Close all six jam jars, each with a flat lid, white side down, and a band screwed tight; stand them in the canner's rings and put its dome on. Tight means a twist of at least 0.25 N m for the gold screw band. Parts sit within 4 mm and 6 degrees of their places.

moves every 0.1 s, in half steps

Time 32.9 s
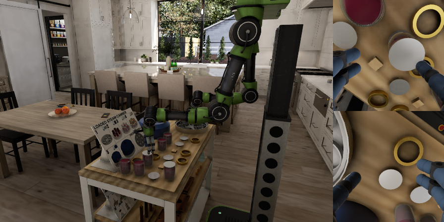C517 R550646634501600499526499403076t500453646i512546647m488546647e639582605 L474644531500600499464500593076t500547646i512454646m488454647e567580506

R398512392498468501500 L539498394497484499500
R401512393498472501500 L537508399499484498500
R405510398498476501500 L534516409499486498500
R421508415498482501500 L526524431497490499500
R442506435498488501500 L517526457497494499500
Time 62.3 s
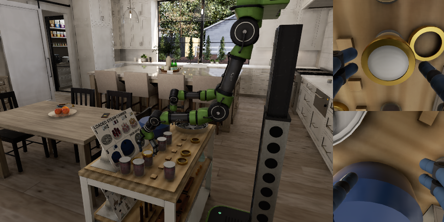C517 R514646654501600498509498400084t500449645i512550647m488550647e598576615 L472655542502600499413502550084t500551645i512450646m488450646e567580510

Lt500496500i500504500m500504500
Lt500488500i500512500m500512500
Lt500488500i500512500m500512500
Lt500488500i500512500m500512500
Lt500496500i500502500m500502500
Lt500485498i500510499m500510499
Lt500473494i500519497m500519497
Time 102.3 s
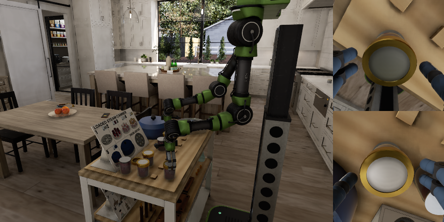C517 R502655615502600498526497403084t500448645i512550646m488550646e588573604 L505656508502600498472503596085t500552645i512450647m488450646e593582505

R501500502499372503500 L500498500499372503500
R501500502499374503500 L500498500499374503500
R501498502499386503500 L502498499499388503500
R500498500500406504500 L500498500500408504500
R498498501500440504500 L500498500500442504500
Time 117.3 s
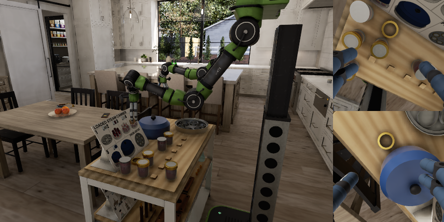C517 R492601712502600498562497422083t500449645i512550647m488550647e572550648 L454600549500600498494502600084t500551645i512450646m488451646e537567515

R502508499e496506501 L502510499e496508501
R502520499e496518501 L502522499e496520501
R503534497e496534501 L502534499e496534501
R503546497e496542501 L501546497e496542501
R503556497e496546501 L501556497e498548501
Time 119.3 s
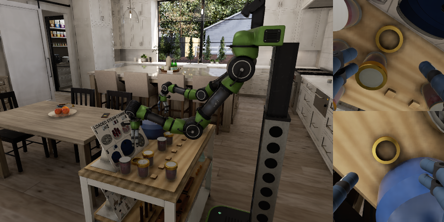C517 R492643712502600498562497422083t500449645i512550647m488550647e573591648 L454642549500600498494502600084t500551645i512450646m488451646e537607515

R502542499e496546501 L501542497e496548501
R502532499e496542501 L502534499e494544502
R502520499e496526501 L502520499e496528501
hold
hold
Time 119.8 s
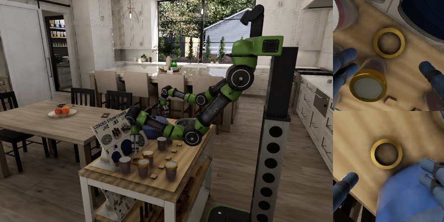C517 R492650712502600498562497422083t500449645i512550647m488550647e572599648 L454649549500600498494502600084t500551645i512450646m488451646e537616515

R503498497
hold
hold
L502500499
R502510499 L502512499
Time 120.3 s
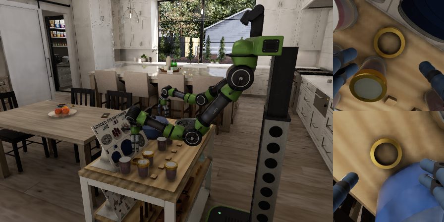C517 R492650711502600498562497422083t500449645i512550647m488550647e572599648 L454649549500600498494502600084t500551645i512450646m488451646e536616515

R503534501 L502536499
R503566501501500502500 L501568497
R503596501 L501598497501500502500
R502606499 L501608497
R502592499 L502594499
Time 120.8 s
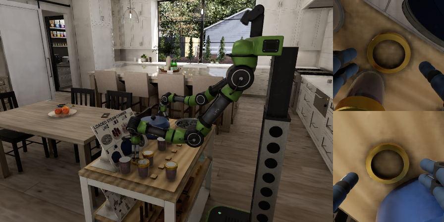C517 R492667712501600498562498422083t500449645i512550647m488550647e572599648 L454667549500600498494502600084t500551645i512450646m488451646e539617514

R504564499 L502566499
R504532499 L504534499
L504512499
hold
hold
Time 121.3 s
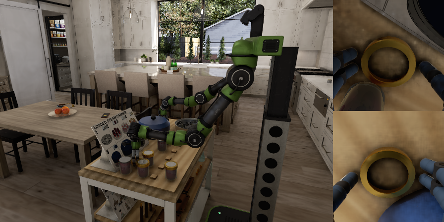C517 R492673712501600498562498422083t500449645i512550647m488550647e571597649 L454673549500600498494502600084t500551645i512450646m488451646e540618514

R501498497
hold
hold
Rt500508500i500493500m500493500 Lt500492500i500509500m500508500
Rt500513500i500488500m500489500 Lt500488500i500513500m500513500
Rt500513500m500489500 Lt500488500i500513500
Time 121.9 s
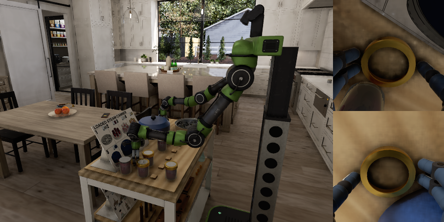C517 R492674712501600498562498422073t500455645i512545647m488545647e571597649 L454673549500600498494502600073t500546645i512456646m488456646e540618514

Rt500511500i500488500m500488500 Lt500488500i500511500m500511500
Rt500509499i500494499m500494499 Lt500491499i500506500m500506500
Rt500520496i500485498m500486498 Lt500479496i500514498m500514498
R504498499t500531492i500477496m500478496 Lt500469492i500522496m500522496
Lm500523496
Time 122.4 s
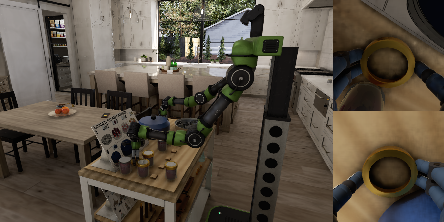C517 R492674712501600498562498422065t500460645i512542647m488542647e571597649 L454673549500600498494502600065t500541645i512459646m488459647e540618514

Rt500531492i500474495m500475495 Lt500469492i500526495m500526495
Lt500470493
hold
hold
hold
hold
R504494499
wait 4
R501488497e495482504 L502490499e494488502
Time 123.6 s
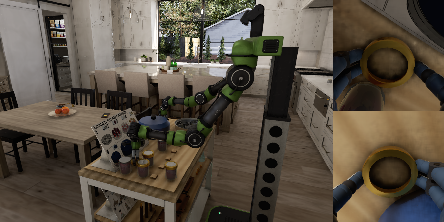C517 R492673712501600498562498422064t500460645i512542647m488541647e571597649 L454673549500600498494502600064t500541645i512460646m488459647e540618514

R501474497e495466504 L502474499e494472502
R502454499e495452504 L502456499e494456502
R504440499e498448501 L501442497e494448502
R506436498e498446501 L501438497e494446502
R505440496e496444501 L501440497e494446502
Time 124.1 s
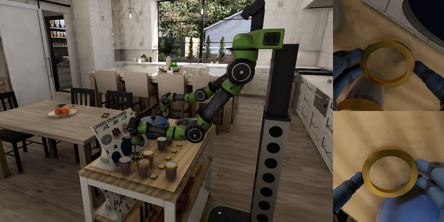C517 R492665712501600498562498422064t500460645i512542647m488541647e571589649 L454666549500600498494502600064t500541645i512460646m488459647e540610514

R503444497e495440504 L502444499e494444502
R501454497e491434506 L502456499e494444502
R502472499e490446506 L502472499e494458502
hold
hold
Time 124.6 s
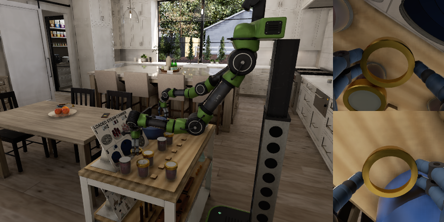C517 R492656712501600498562498422064t500460645i512542647m488541647e571579649 L454656549500600498494502600064t500541645i512460646m488459647e540600514

hold
L502498499
hold
R503494497
R503474492500498500500 L502494499500496500500
R504448483 L501488497500494500500
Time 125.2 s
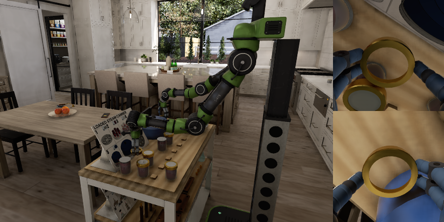C517 R492656712501600498562498422064t500460645i512542647m488541647e571580649 L454656549500600498494502600064t500541645i512460646m488459647e540600514

R503426458500494500500 L500480496500486500500
R504416429500490500500 L501476493500480500500
R503426400500486500500 L500472489500472500500
R504442382500482500500 L496468484500468500500
R504462371497480499500 L491468478500464500500
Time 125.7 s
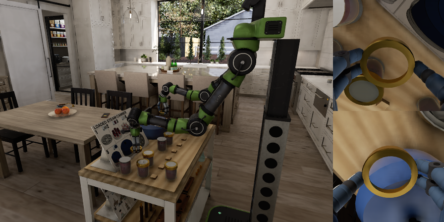C517 R492639696501600499568499427064t500460645i512542647m488541647e578591638 L453651547500600498477502597064t500541645i512460646m488459647e542601514

R503476367497478499500 L490470474500464500500
R502488366499478498500 L488474470500462500500
R504494365499476498500 L487478467500462500500
R505496367499476498500 L488482464500462500500
R505498367498476501500 L487484462501462502500
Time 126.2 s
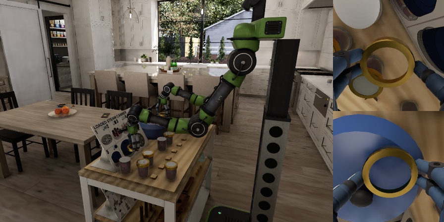C517 R492636667501600499580498440064t500460645i512542647m488541647e584600625 L450646541502600498450502587064t500541645i512460646m488459647e543602512

R503498367498474501500 L487486462499462503500
R505500367498474501500 L485488463498462501500
R505498367499474498500 L485490463498462501500
R503500367499472498500 L485492463500462500500
R503500367499472498500 L485494463500462500500
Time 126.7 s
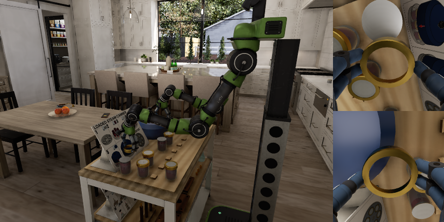C517 R492636637502600500590498457064t500460645i512542647m488541647e589604614 L446644532502600498427502569064t500541645i512460646m488459647e543602510

R504500369498472501500 L485494463500462500500
R505502369498472501500 L486494465498462501500
R505502369498472501500 L489494468498462501500
R504508369498472501500 L491496471499464503500
R504514371500472500500 L492498475501468502500
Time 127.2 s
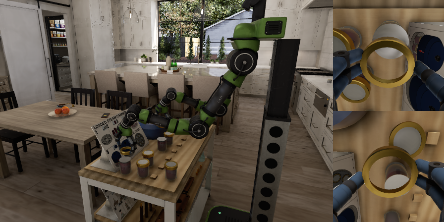C517 R492637608502600500597498478064t500460645i512542647m488541647e592606605 L443643524502600499411502545064t500541645i512460646m488459647e542602509

R504522391500476500500 L494498481500474500500
R506530418499482498500 L495498487500482500500
R503524454498490501500 L497496493498490501500
R503514480 L501498497
R502502495498498501500
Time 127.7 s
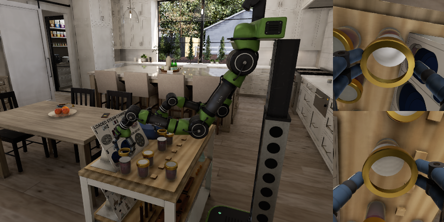C517 R492642591502600500599498490064t500460645i512542647m488541647e592606601 L441643521502600499405502532064t500541645i512460646m488459647e542602508

L504498500500500500500
R503498501
hold
hold
L503496503
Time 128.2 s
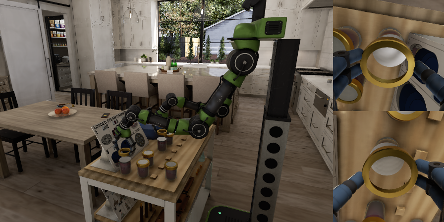C517 R492642591502600500600498490064t500460645i512542647m488541647e592606601 L441643521502600499405502532064t500541645i512460646m488459647e542602508

R503500503
hold
hold
hold
R498516501 L501516502
R496536501 L498536501
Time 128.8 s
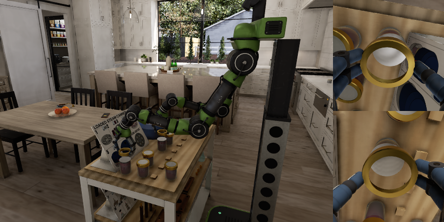C517 R492643591502600500600498490064t500460645i512542647m488541647e592606601 L441643521502600499405502532064t500541645i512460646m488459647e542602508

R496556501 L497554503
R498562501 L499560503
R501554502 L501550502
R503536501 L503534501
R503518501 L503516501
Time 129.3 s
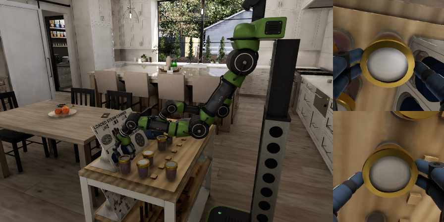C517 R491655591502600500600498490063t500461645i512542647m488541647e593606601 L441655522502600499405503532064t500540645i512460646m488459647e542602508

hold
hold
hold
R503504501500526500500 L504504500500528500500
R505506502500556500500 L507506501500560500500
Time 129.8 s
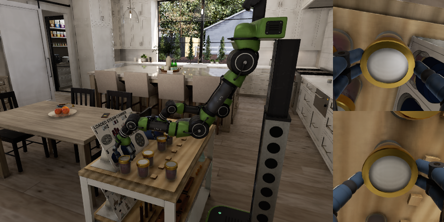C517 R491655591502600500599498487064t500461645i512542646m488541646e593606601 L441655522502600499407502536064t500541645i512460646m488459646e542602508

R505508502500588500500 L507508501500596500500
R506508504500606500500 L507508501500618500500
R506508504500616500500 L504508500502630499500
R506508504502620499500 L504508500502634499500
R506508504502622499500 L507508501502634499500
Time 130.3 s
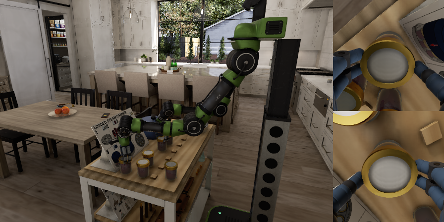C517 R491656592501600497562497422064t500460645i512542646m488541646e586603597 L441655522501600497465503594064t500541645i512460646m488459646e533597506

R505508502502624499500 L507508501502634499500
R507508501502622499500 L506508500501634497500
R507508501501620497500 L506508500501632497500
R507506501501608497500 L508506499501620497500
R507506501501590497500 L509506501501600497500
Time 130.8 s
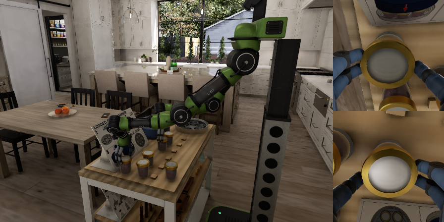C517 R492656592498600497477497403064t500460645i512542646m488541646e573594594 L441656522497600498560503580064t500541645i512460646m488459646e517582507

R507506501501558497500 L509506501501564497500
hold
hold
hold
hold
R504504499t500516498i500487499m500488499 L506504500t500485498i500513498m500514498
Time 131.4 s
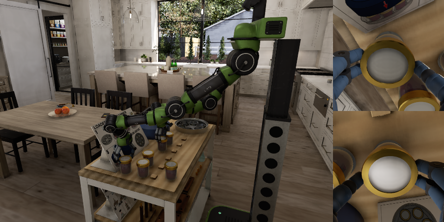C517 R492656592499600498454498411064t500460645i512542646m488541646e569591594 L441656523497600499579503561064t500541645i512460646m488459646e512576508

R504502499t500499500i500499500m500499500 L506502500t500501500i500501500m500501500
R504500500t500498500i500501500m500501500 L504500500t500502500i500499500m500499500
R504498500500496500500t500498500i500503500m500503500 L504496500499496498500t500502500i500498500m500498500
R506494498500474500500t500497500i500504500m500504500 L506494498499472498500t500503500i500497500m500497500
R505490496500446500500t500492500i500508500m500508500 L506490498500440500500t500507500i500492500m500492500
R505492496500416500500t500490500i500506500 L507492497500408500500t500509500i500492500
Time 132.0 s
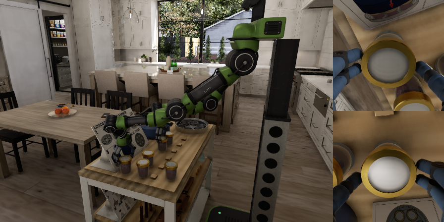C517 R492656592499600498462498408072t500456645i512545646m488544646e572593594 L441656522499600498573502568071t500545645i512457646m488456646e515580507

R506494498500396500500t500493500i500503500m500505500 L506492500500386500500t500506500m500495500
R504498500500386500500t500497501 L504496500500372500500t500502501
R503500501501382502500t500500501 L503498501501368502500
R501500504501380502500 L503498503501368502500
R501500504499380503500 L503498503501368502500
